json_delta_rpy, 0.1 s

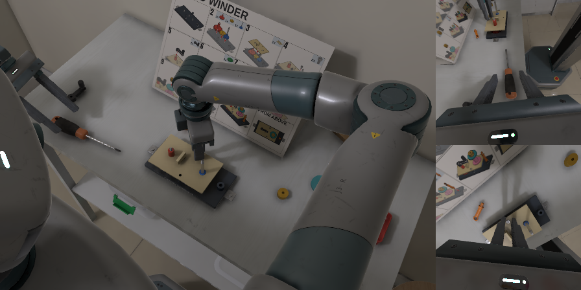R 470 85 50, 0 0 -100, -68 -73 0, 17. L 357 413 60, 10 -69 -72, -99 -15 0, 62. Base. Camera 79 -203 850, 46 27 -85, 55 -84 3

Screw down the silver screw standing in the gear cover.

{"right": {"rotation": {"roll": 0.0, "pitch": 0.0, "yaw": 6.1}}}
